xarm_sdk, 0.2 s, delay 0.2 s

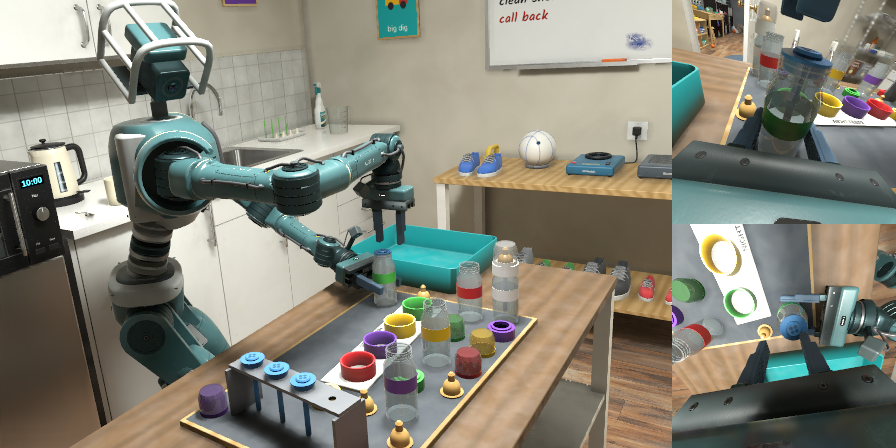R 494 -278 974, 0 0 -100, -67 75 0, 43. L 480 -281 859, 46 -87 -19, -88 -47 2, 52. Base. Camera 51 -1553 1421, 23 93 -29, 96 -26 -8
right.set_servo_cartesian([494.0, -278.5, 973.5, -179.8, -0.1, -138.2])
right.set_gripper_position(335)
left.set_servo_cartesian([480.0, -280.5, 859.3, 175.2, -78.9, -57.0])
left.set_gripper_position(404)
base.move(0.0, 0.0, 0.0)

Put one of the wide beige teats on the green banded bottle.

right.set_servo_cartesian([553.6, -298.5, 941.4, -180.1, -0.3, -146.6])
left.set_servo_cartesian([480.2, -280.3, 859.2, 175.0, -78.9, -56.8])
left.set_gripper_position(356)
base.move(0.0, 0.2, 0.0)
